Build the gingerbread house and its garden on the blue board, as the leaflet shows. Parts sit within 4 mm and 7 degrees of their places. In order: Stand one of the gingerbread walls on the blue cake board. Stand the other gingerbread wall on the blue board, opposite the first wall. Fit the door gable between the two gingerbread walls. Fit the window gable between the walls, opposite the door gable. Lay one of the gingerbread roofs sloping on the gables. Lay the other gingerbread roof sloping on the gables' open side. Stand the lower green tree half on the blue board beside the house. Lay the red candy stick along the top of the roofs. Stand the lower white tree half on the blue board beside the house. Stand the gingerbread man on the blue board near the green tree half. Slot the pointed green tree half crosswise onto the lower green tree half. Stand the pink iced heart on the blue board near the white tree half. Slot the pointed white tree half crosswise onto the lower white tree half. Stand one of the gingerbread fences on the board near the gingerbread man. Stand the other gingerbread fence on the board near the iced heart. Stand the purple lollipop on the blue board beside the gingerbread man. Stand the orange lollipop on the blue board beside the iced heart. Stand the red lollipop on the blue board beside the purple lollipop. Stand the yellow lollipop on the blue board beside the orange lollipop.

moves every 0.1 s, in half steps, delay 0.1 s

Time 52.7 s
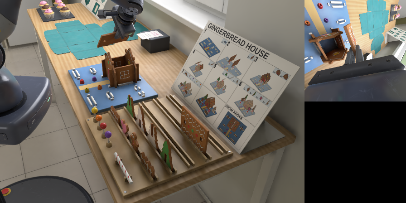C535 R465609524466573560463431562007e431506458

R494548505
R497536500
R500518497500500500500
hold
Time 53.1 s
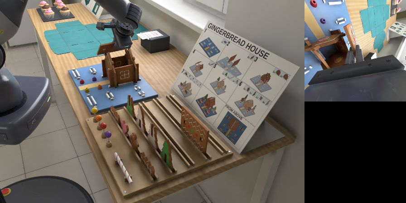C535 R464619526468571563468429563007e436511461

hold
R497498497
R497500497
R500504494
R502510490
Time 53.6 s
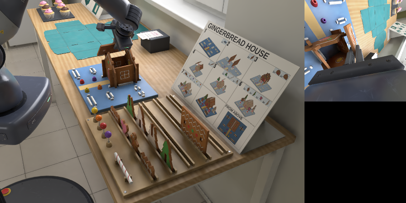C535 R464619526468571563468429563007e437511461

R502512487
R502510487
R504510489
R502510490
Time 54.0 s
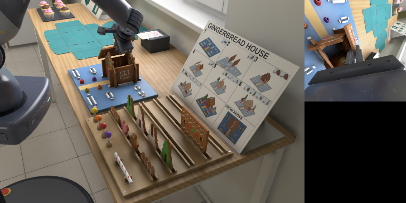C535 R465622524468571563468429563007e438513461

R503508492
R502506493
R500504494
hold
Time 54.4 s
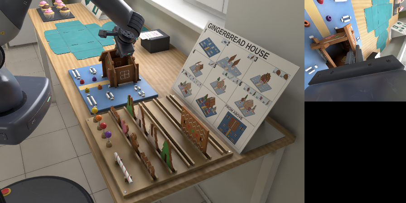C535 R466624522468571563468429563007e440514461

hold
R499498498500500500507
hold
hold
hold
